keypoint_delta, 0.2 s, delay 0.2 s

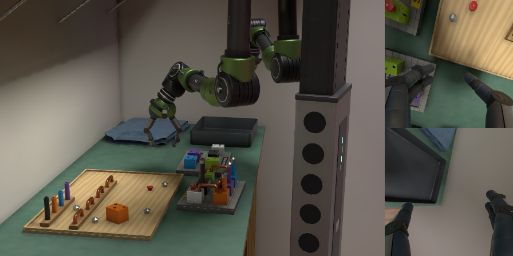R 201 387 2352, -21 67 71, -18 -74 64, 126, tips 0 -75 146, 12 74 147, -12 74 147. L -99 535 1889, 2 100 0, -100 2 -5, 52, tips 0 35 146, 12 -34 146, -12 -34 147. Base. Camera 1481, 0 25 97, 100 0 0

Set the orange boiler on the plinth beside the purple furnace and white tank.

R500500500t500500500i500500500m500500500 L408508375497500477497501523t500500500i500499500m500499500
